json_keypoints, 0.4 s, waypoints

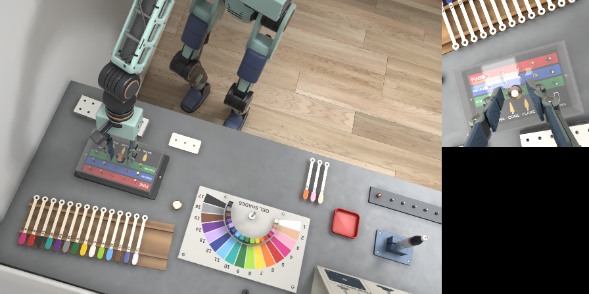R 688 25 90, 25 7 -97, 28 -96 1, 45. Base. Camera 942 356 1161, -37 -10 -92, -53 84 11
{"arm": {"points": [658.7, 17.6, 205.6, 679.3, 56.6, 89.4, 697.7, -5.7, 89.9]}, "base": [0.0, 0.0, 0.000]}

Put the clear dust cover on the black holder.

{"arm": {"points": [654.3, 16.4, 248.4, 674.5, 55.8, 132.2, 693.2, -7.2, 132.6]}, "base": [-0.1, 0.0, 0.000]}
